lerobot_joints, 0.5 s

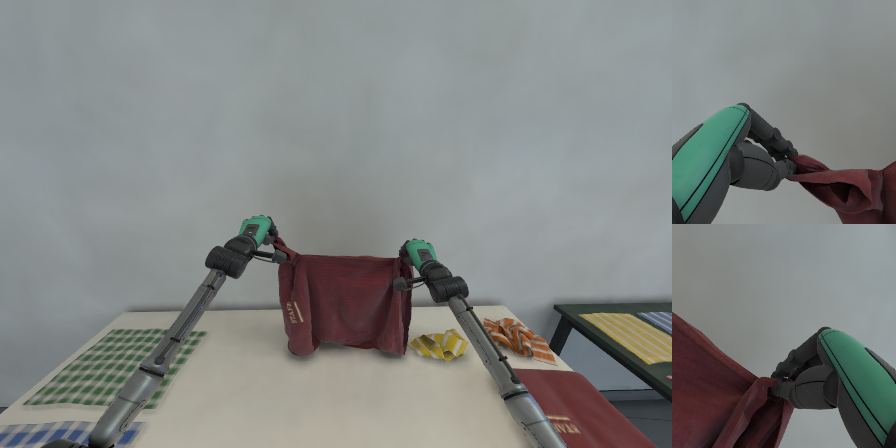R joints 36 15 -13 75 9 -18 11, 734 -219 1209, 80 7 -59, 59 6 80, 0, tips 15 42 125, 22 55 127, 2 50 126, -13 47 122, -27 49 109. L joints 41 19 -19 85 4 -31 23, 721 192 1286, 80 -7 -60, -60 5 -80, 0, tips 14 -40 124, 23 -52 126, 5 -52 126, -12 -46 122, -27 -48 109. Torso joints 454. Base. Head 0 20. Camera 93 0 1554, 94 0 -34, 0 -100 0
{"right_j1.pos": 35.8, "right_j2.pos": 15.4, "right_j3.pos": -13.1, "right_j4.pos": 75.5, "right_j5.pos": 9.2, "right_j6.pos": -17.7, "right_j7.pos": 10.7, "right_grip.pos": 0, "right_thumb_x.pos": 15.4, "right_thumb_y.pos": 42.4, "right_thumb_z.pos": 125.0, "right_index_x.pos": 21.7, "right_index_y.pos": 54.9, "right_index_z.pos": 126.8, "right_middle_x.pos": 2.0, "right_middle_y.pos": 49.5, "right_middle_z.pos": 126.4, "right_ring_x.pos": -12.9, "right_ring_y.pos": 46.5, "right_ring_z.pos": 122.0, "right_little_x.pos": -27.1, "right_little_y.pos": 49.2, "right_little_z.pos": 109.5, "left_j1.pos": 40.9, "left_j2.pos": 18.9, "left_j3.pos": -18.9, "left_j4.pos": 85.0, "left_j5.pos": 3.5, "left_j6.pos": -30.8, "left_j7.pos": 23.2, "left_grip.pos": 0, "left_thumb_x.pos": 14.1, "left_thumb_y.pos": -40.1, "left_thumb_z.pos": 124.3, "left_index_x.pos": 22.8, "left_index_y.pos": -52.0, "left_index_z.pos": 126.2, "left_middle_x.pos": 5.5, "left_middle_y.pos": -52.0, "left_middle_z.pos": 126.2, "left_ring_x.pos": -12.4, "left_ring_y.pos": -46.5, "left_ring_z.pos": 121.8, "left_little_x.pos": -27.1, "left_little_y.pos": -48.4, "left_little_z.pos": 109.1, "t1.pos": 454.2, "forward.pos": 0.0, "left.pos": 0.0, "turn_left.pos": 0.0, "pan.pos": 0.0, "tilt.pos": 20.1}

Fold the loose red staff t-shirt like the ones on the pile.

{"right_j1.pos": 25.0, "right_j2.pos": 20.5, "right_j3.pos": -13.7, "right_j4.pos": 88.4, "right_j5.pos": 12.8, "right_j6.pos": -28.4, "right_j7.pos": 11.9, "right_grip.pos": 0, "right_thumb_x.pos": 19.8, "right_thumb_y.pos": 79.3, "right_thumb_z.pos": 105.1, "right_index_x.pos": 19.1, "right_index_y.pos": 31.7, "right_index_z.pos": 116.3, "right_middle_x.pos": 4.5, "right_middle_y.pos": 38.0, "right_middle_z.pos": 119.9, "right_ring_x.pos": -12.9, "right_ring_y.pos": 47.3, "right_ring_z.pos": 122.0, "right_little_x.pos": -27.5, "right_little_y.pos": 49.6, "right_little_z.pos": 109.5, "left_j1.pos": 29.0, "left_j2.pos": 25.7, "left_j3.pos": -18.6, "left_j4.pos": 100.3, "left_j5.pos": 10.0, "left_j6.pos": -41.8, "left_j7.pos": 22.9, "left_grip.pos": 0, "left_thumb_x.pos": 19.3, "left_thumb_y.pos": -75.9, "left_thumb_z.pos": 105.5, "left_index_x.pos": 18.9, "left_index_y.pos": -29.9, "left_index_z.pos": 115.7, "left_middle_x.pos": 5.0, "left_middle_y.pos": -39.7, "left_middle_z.pos": 119.5, "left_ring_x.pos": -12.4, "left_ring_y.pos": -46.4, "left_ring_z.pos": 121.8, "left_little_x.pos": -27.1, "left_little_y.pos": -48.4, "left_little_z.pos": 109.1, "t1.pos": 453.7, "forward.pos": 0.1, "left.pos": 0.0, "turn_left.pos": 0.0, "pan.pos": 0.0, "tilt.pos": 20.1}
